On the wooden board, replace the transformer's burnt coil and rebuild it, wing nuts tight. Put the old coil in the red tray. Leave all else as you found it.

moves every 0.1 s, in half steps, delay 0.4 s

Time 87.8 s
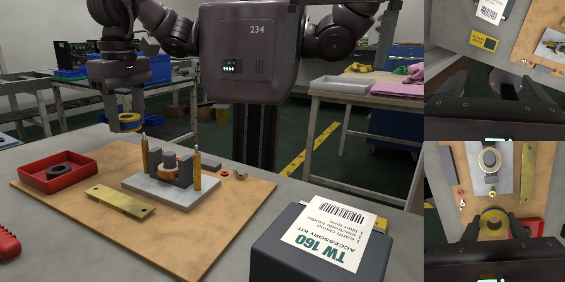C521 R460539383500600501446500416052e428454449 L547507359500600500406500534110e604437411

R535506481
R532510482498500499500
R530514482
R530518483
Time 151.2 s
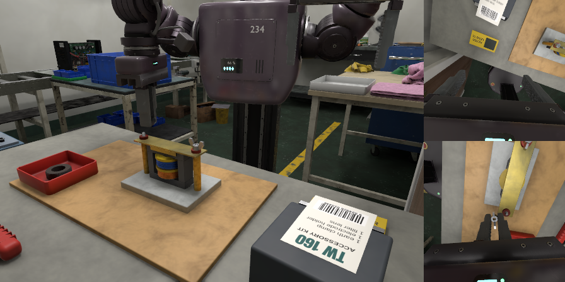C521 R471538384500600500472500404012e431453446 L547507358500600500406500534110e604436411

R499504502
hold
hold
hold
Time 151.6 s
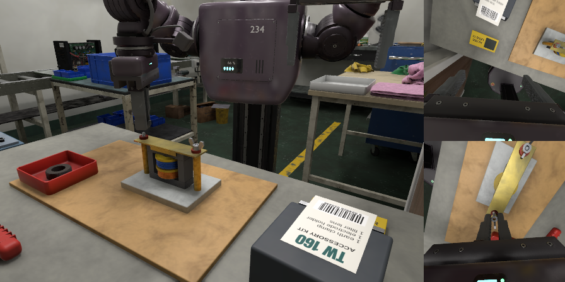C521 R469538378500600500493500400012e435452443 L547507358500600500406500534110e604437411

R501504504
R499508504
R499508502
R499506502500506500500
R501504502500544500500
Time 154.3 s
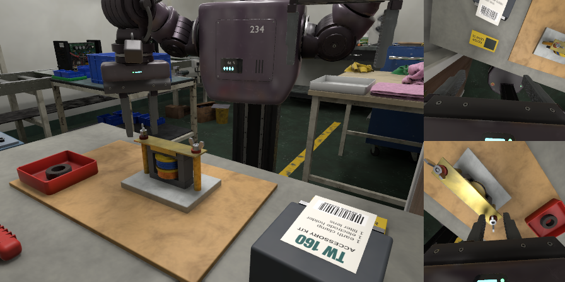C521 R469540376500600500406500466034e435455440 L547507359500600500406500534110e604436411

R477498543500478500500
R496500545500478500500
R519500535500478500500
R537500517500478500500
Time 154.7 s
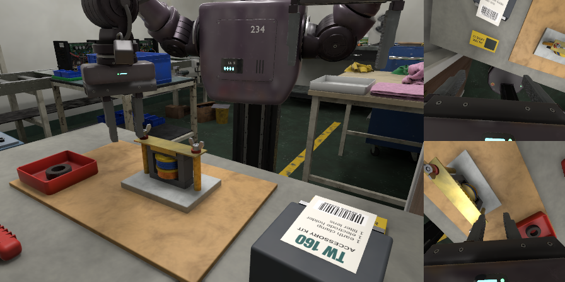C521 R463540371500600500414500449034e436454440 L547507358500600500406500534110e604437411

R547498497500478500500
R546498478502478501500
R540498463500480500500
R523498457498480499500
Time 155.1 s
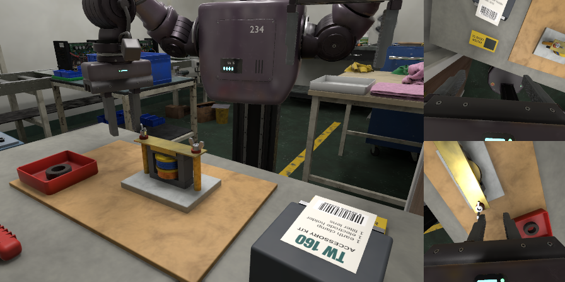C521 R461540378500600500422500438034e431453446 L547507359500600500406500534110e604437411

R495500459500478500500e534498474
R475500472500478500500
R461498491498480499500
R457498511498480499500
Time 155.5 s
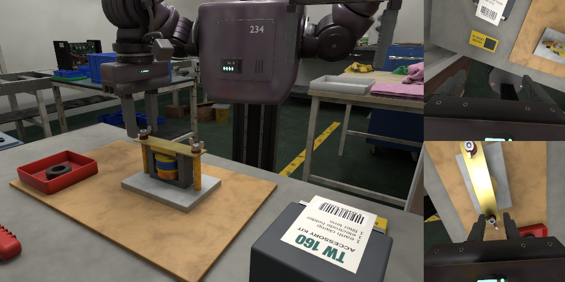C521 R470540374500600500435500424034e437452441 L547507359500600500406500534110e603437411

R460500530500480500500
R474500538500478500500e469504522
R501498542500478500500e472506519
R526500534499480502500
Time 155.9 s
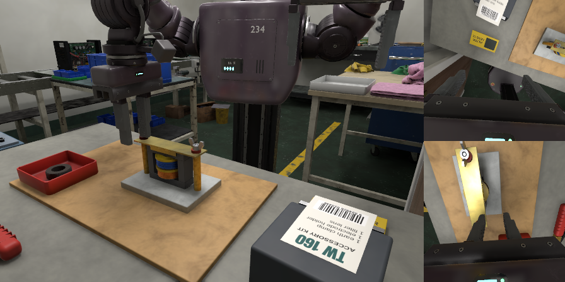C521 R467540368500600500448500414034e441451438 L547507358500600500406500534110e604437411

R543500518499480502500
R552498500500478500500
R552498486502478499500
R539500472500478500500
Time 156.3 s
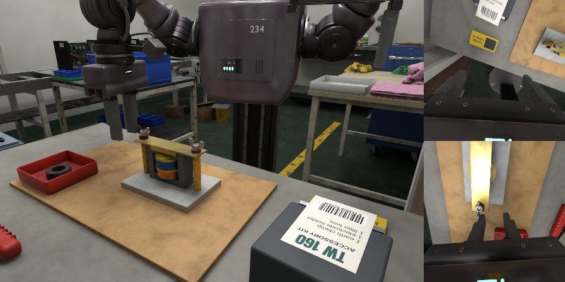C521 R462540375500600500463500407034e435451444 L547507358500600500406500534110e604436411

R517500461500478500500
R493498465500480500500
R470498475498480499500
R457500492498478499500
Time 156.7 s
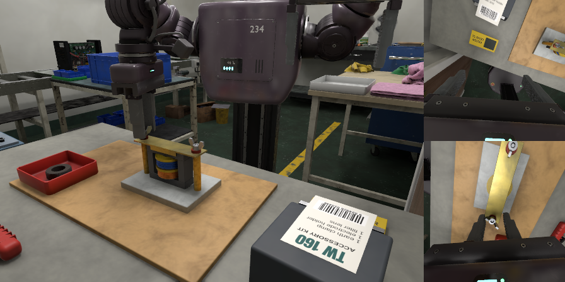C521 R472540376500600500479500402034e438451441 L547507359500600500406500534110e604436411

R452500507498478499500e479506509
R462500523500480500500e473506515
R483500539500480500500
R506498543500478500500
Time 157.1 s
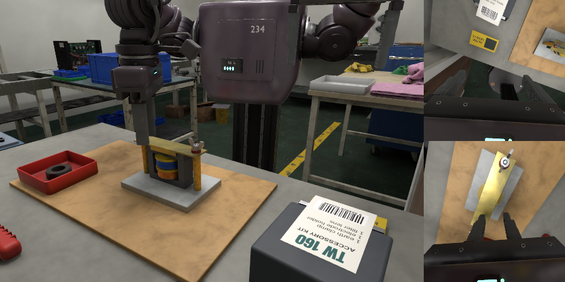C521 R472540368500600500495500400034e443451437 L547507358500600500406500534110e604436411

R528498539500478500500
R545498525500478500500
R555500511500478500500
R550498491500480500500
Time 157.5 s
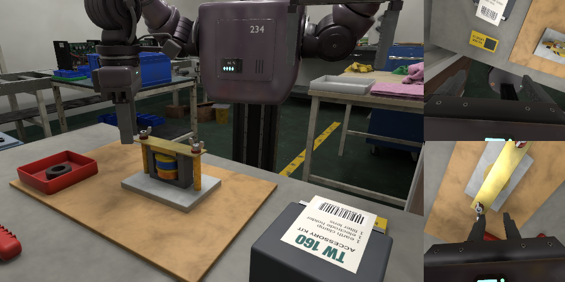C521 R465540371500600500509500400033e438451441 L547507358500600500406500534110e604436411

R534500474502480501500
R512500464500478500500
R488498463498478499500
R468498472498480499500
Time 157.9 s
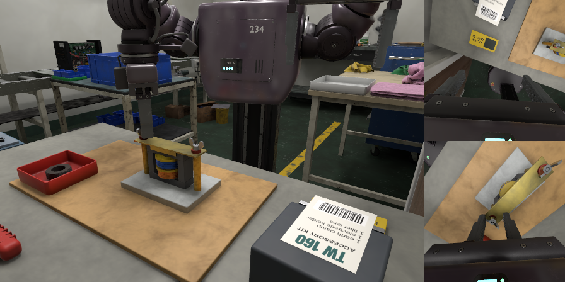C521 R473540377500600500528500404034e438449443 L547507359500600500406500534110e604436411

R456498485500480500500e493508496
R457500504500478500500e480508505
R468502526500478500500
R484500541500480500500
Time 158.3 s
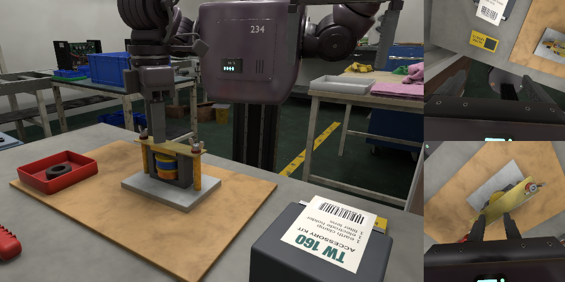C521 R477540371500600500542500409034e444450438 L547507358500600500406500534110e604436411

R507498548500480500500
R525498544500478500500
R535498537500478500500
R537498523500480500500
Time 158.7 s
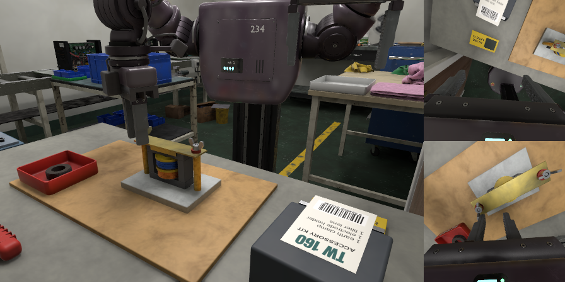C521 R468541370500600500558500418033e441450440 L547507358500600500406500534110e604436411

R531500507500480500500
R505502495500484500500
R468502489500492500500
R455502491
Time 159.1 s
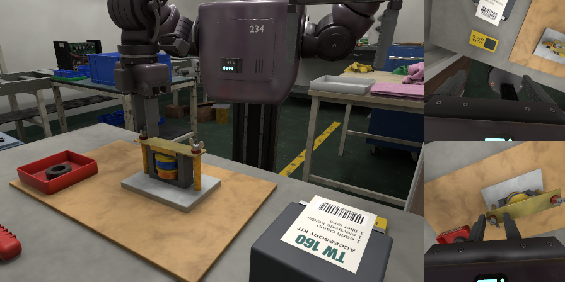C521 R472541379500600500570500429034e438448444 L547507359500600500406500534110e604436411

hold
R493498502
hold
hold
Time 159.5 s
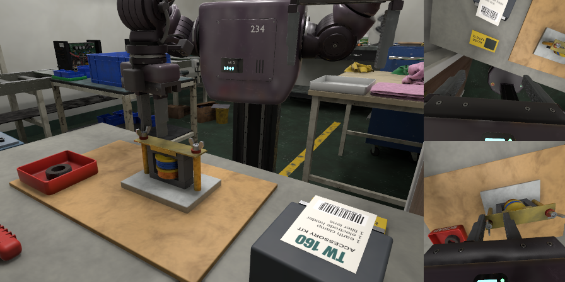C521 R473541378500600500578500437034e439448444 L547507358500600500406500534110e604436410

R501500502500500500466
hold
R499498502
R499498502
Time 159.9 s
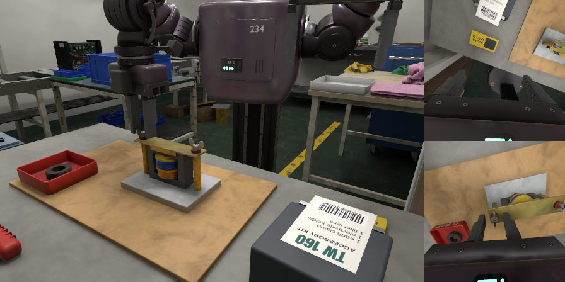C521 R469541378500600500578500437034e438448444 L547507359500600500406500534110e604436411

hold
hold
R499498502500524500500
R499500502500568500500
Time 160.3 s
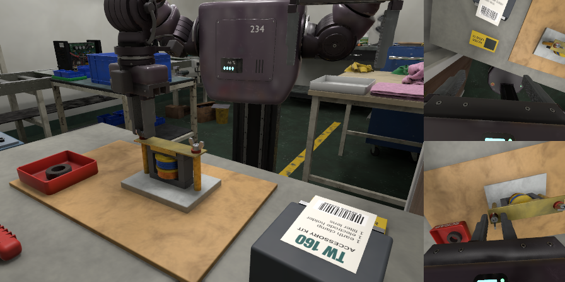C521 R469541378500600500578500437017e438448444 L547507358500600500406500534110e604436411

R499500502500596500500
R499500502500606500500
R499500502500608500500
R499500502500606500500e493518490
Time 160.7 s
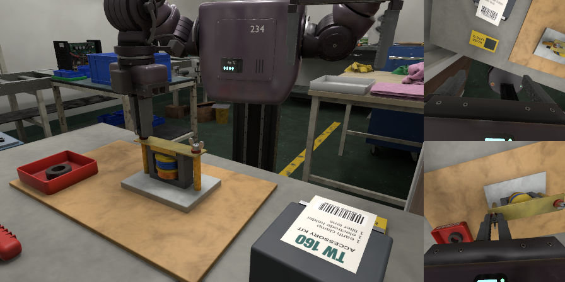C521 R469541378500600500573500432012e437449444 L547507358500600500406500534110e604436411

R501500502500606500500e501504496
R501498502500606500500e501502496
R501498502500606500500e505498497
R501498502500608500500e503500497
